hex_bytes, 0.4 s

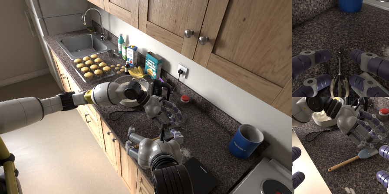R 69 641 459, -7 57 82, 100 8 3, 159, tips 29 -93 235, 29 92 235, -29 92 235, -29 -93 235. L 238 826 711, 81 54 -22, -26 0 -97, 38, tips 29 32 234, 29 -32 234, -29 -32 234, -29 32 234. Camera 874, 4 66 75, 100 -6 0

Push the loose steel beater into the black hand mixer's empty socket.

8007FF8008008008003598008008008008008008008008008008008007FB805803800800800E338007AC7E68008787E58008787E58007867E3
